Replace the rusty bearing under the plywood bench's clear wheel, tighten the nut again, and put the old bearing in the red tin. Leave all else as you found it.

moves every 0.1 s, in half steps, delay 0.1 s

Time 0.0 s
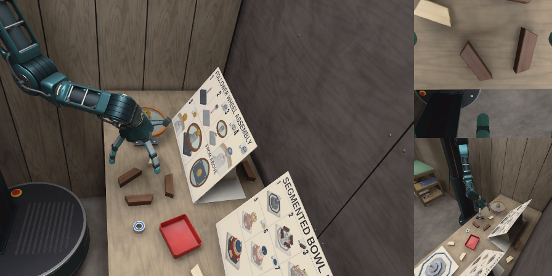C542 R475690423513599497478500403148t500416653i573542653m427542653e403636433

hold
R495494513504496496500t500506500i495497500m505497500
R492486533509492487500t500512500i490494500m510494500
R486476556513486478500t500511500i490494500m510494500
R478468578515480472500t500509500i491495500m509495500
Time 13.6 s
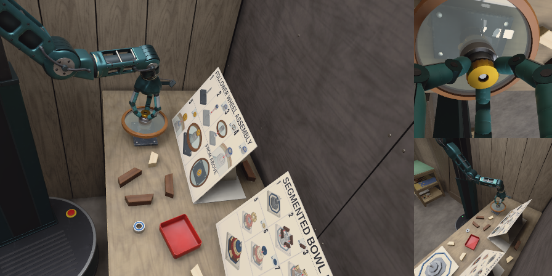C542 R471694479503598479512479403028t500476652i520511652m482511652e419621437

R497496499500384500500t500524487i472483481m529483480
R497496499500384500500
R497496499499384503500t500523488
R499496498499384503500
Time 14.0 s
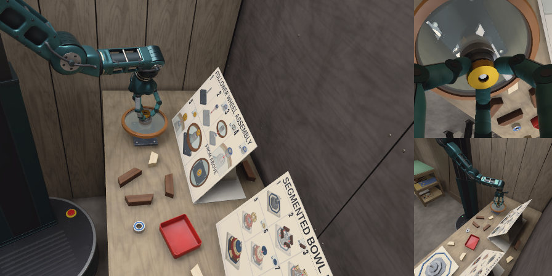C542 R471694479518598489581479446028t500477651i520511651m482511651e423617440

R499496498500386500500
R498496496500386500500
R498496496498384501500
R498496496498384501500
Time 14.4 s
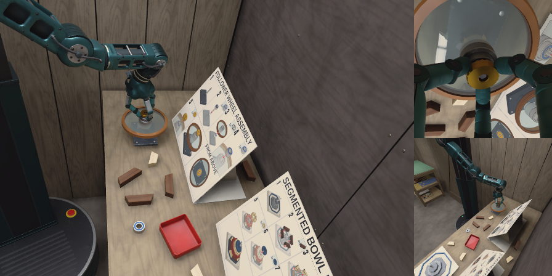C542 R472694479521598506594478526028t500477651i520511651m482511651e425613444

R498496496498386501500
R500496496498386501500
R501496497500386500500
R501496497500386500500
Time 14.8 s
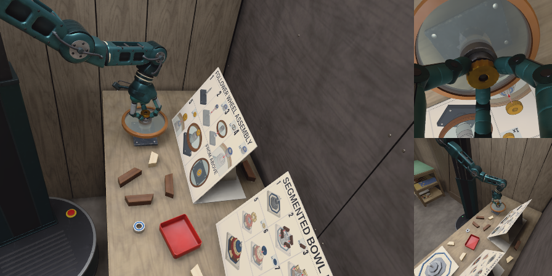C542 R472694480509598519543479588028t500477651i520511651m482511651e424614445

R501496497499386498500
R501496497499384498500
R502496499499384498500m528482481
R502496499499386498500
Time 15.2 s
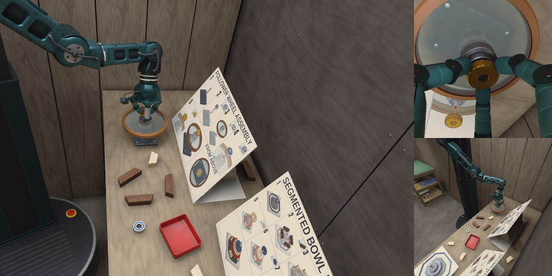C542 R471694480491598519462479590028t500477651i520511651m482511651e420618443

R502496499501386497500
R502496499502384499500
R502496499502384499500
R502496499504384498500
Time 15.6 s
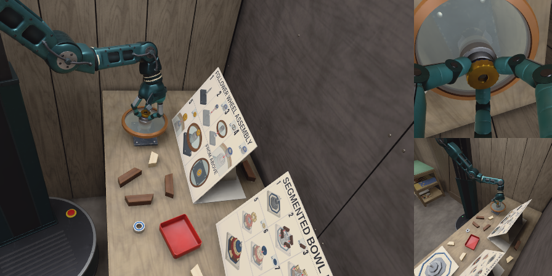C542 R471694480479598506407478531028t500477651i519511651m482511651e416622440

R501496502504384498500
R501496502503392496500t500524488i472483482m528482481
R503496501503432496500i472483482m528482481
Ri473483482m528482481
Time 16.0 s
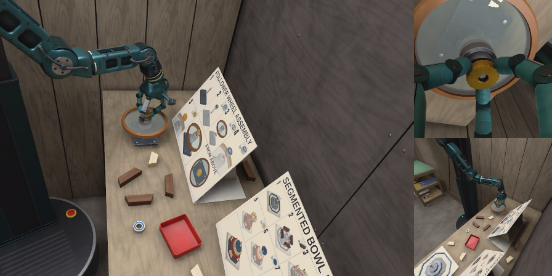C542 R471694480481598489413479456028t500477651i519511651m482511651e415624438

Ri473483482m528482481
Ri473483482m528482481
Rt500518491i479487487m522486487
R504494500t500506498i492495497m508495497
Rt500499500i501500500m500500501
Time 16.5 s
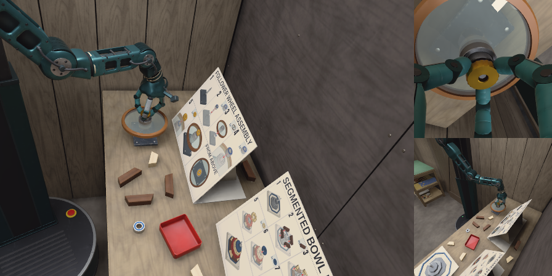C542 R471694480482598489415479452029t500476652i520511651m481511652e415624437

Rt500499500m499500500
R502498499502508499500t500499499i501501499m499500499
R501500497503548501500t500498500i501501500m500500499
R499500498501590502500t500497500i503502500m499501499
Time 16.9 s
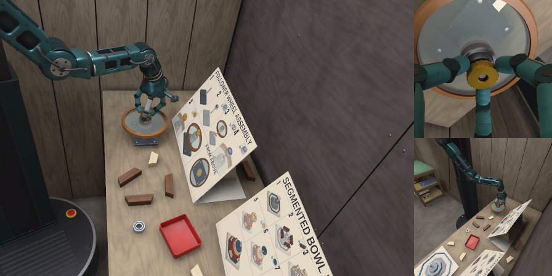C542 R472693479481598492409479464034t500473652i521512651m478513653e415624437

R499500498500610500500t500497500m499500499
R500500500499614498500t500499500i502501500
R500500500500616500500t500501500
R499500498500614500500
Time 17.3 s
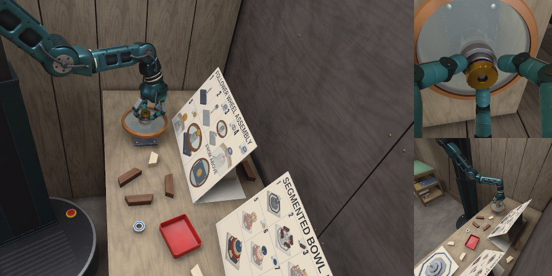C542 R471693479481598510412479543038t500471652i524514652m477513652e416621440

R499500498500614500500t500501500i501501500m498501500
R497500499500614500500t500499500
R497498499498616501500
R497498499498614501500i501501501m499501501
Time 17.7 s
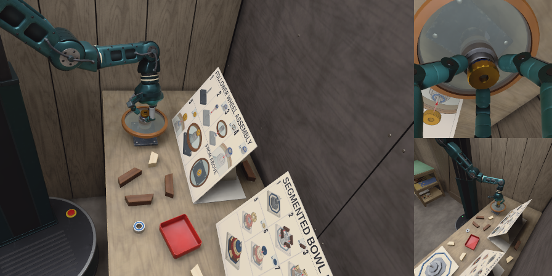C542 R471693479495598520475479595040t500472652i525514652m475514652e420618443

R498498501500614500500t500499501
R498500501500614500500
R498500501500614500500t500499500
R498500501501614502500
